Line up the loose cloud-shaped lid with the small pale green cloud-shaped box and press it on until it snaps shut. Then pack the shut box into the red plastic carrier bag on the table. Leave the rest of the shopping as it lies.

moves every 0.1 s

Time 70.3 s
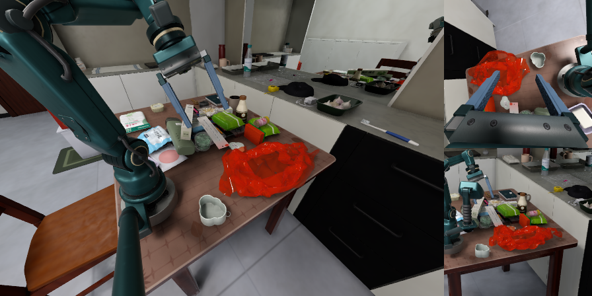C539 R489543327542586471410536474080

hold
R502504507500497502500
R504510517501492505500
R507517531504484509500
R510524542508476513500
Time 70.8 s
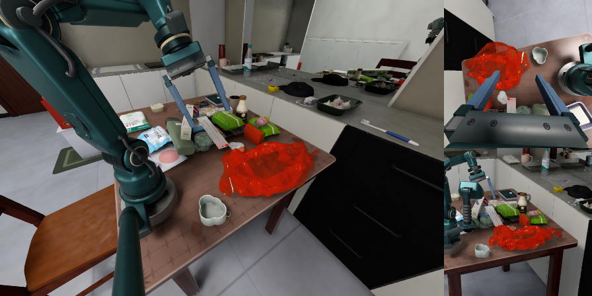C539 R490546331540588476411532468080

R512528552513470514500
R513530558517466514500
R513531560517465510500
R515531561513464506500
R516532560506465501500
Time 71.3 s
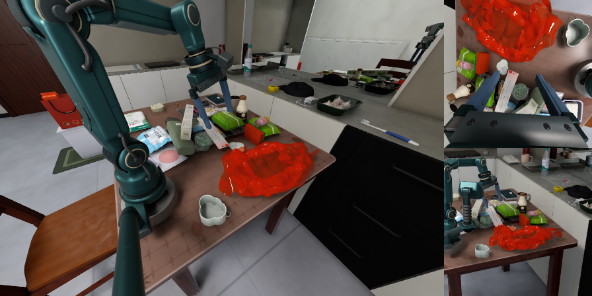C539 R496560357526596511432527432080

R517532559498465496500
R517534556489466493500
R519536552481467491500
R519539545478469490500
R520542536478471491500
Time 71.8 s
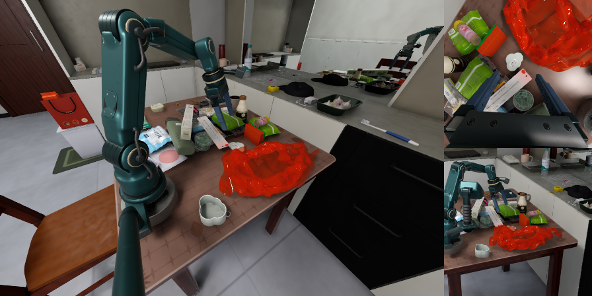C539 R504574378530595505473514405080

R518542525482476494500
R516538514488481496500
R511528507493488498500
R506516502
hold
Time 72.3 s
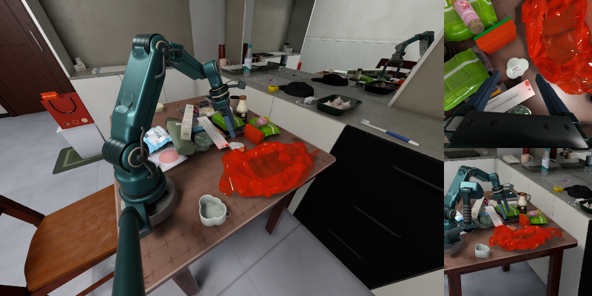C539 R509587383534594498494500400080

hold
hold
R500500500
R501502500
R504512500
R509524500
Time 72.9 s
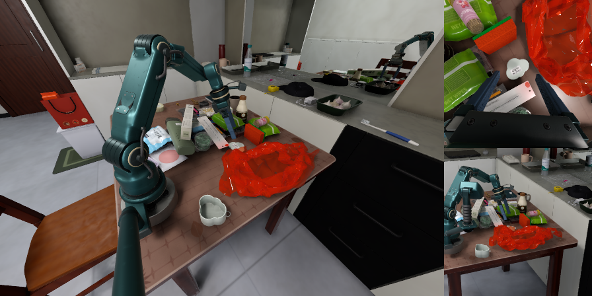C539 R510589383534594498494500400080

R513537500
R515542500
R514540500
R512534500
R509526500
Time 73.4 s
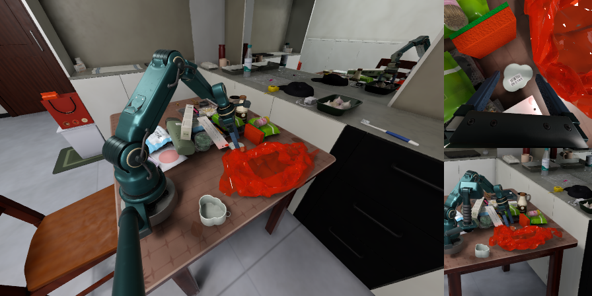C539 R515604383534594497494500400080

R507518500
R504510500
R502505500
hold
hold
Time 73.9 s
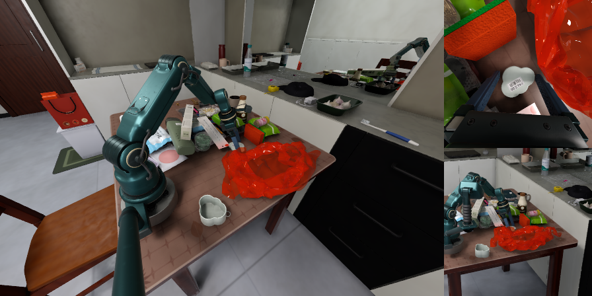C539 R517608383534594498494500400080

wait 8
R500500500500500500460
R500500500500500500460
R500500500500500500490
R500500500500500500490
R500496500500500500490
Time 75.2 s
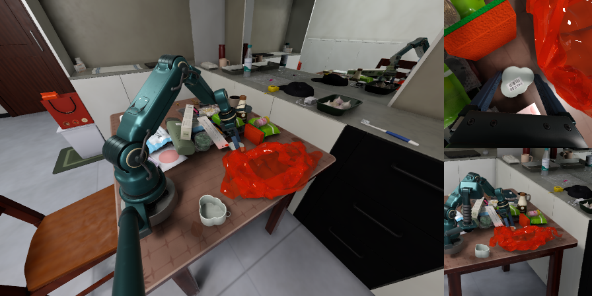C539 R517608383534594498494500400073

R498485500
R496471500501501501500
R494458500503507502500
R492452500506515504500
R491453499510526506500
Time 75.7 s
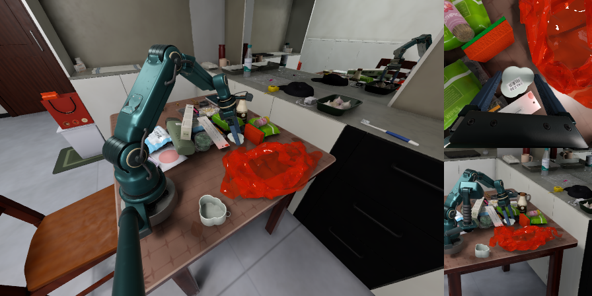C539 R515596383533594499487503401073

R491457496514534509500
R491462491517539509500
R490467486519541509500
R490473478519541508500
R491480472519541507500
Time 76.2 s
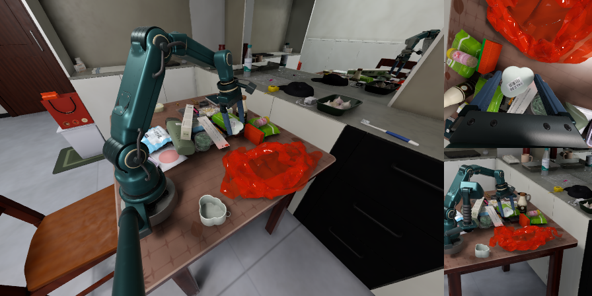C539 R511581379522597507438520424073

R492487467518542505500
R493493464517543504500
R493497461515543504500
R493499459512544505500
R493500458510545506500
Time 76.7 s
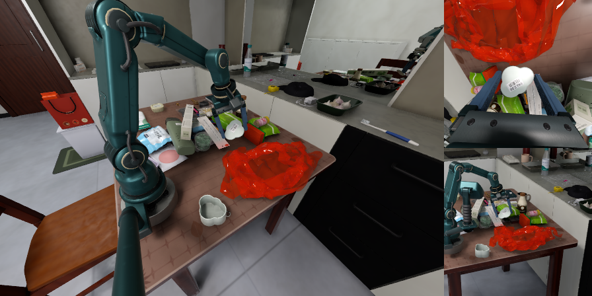C539 R508577362524595517405527487073

R493501457507545508500
R492501457505545510500
R492501457503544512500
R490501458500544515500
R490501459497543518500
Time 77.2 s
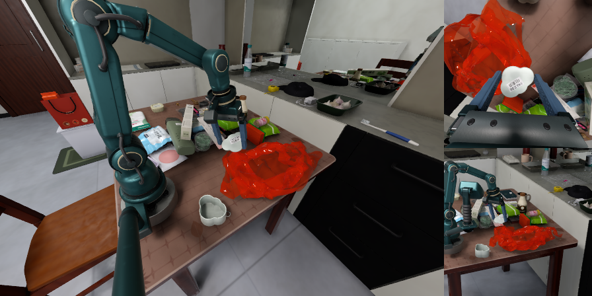C539 R504577344517598509413511549073

R489502461495541521500
R488503462493540522500
R488504463492539523500
R488506465490537524500
R488507467489535522500
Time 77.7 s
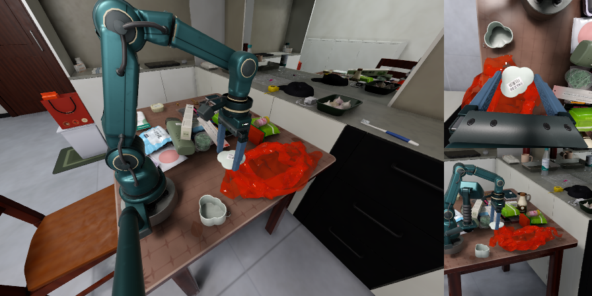C539 R499579329486599497453496588073

R489509469489532520500
R491511471491526515500
R493512476493519511500
R495509484
hold
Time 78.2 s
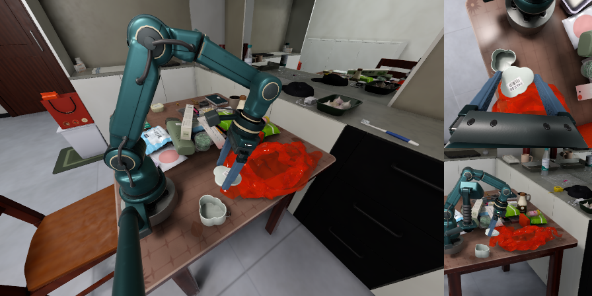C539 R496583319466594495482499598073

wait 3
R500500500500500500500
hold
R496503495
R490507488499501500500
R484513479
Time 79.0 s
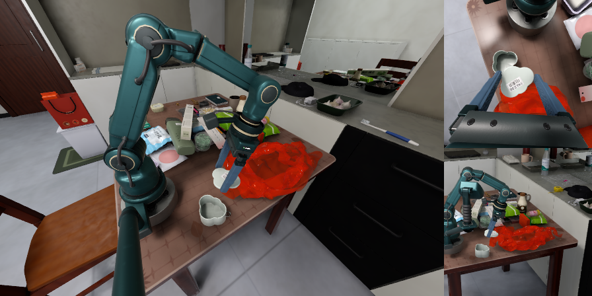C539 R495584317466594494483500599073

R479518473499502500500
R479521473
R481522477
R487520484
R491518489
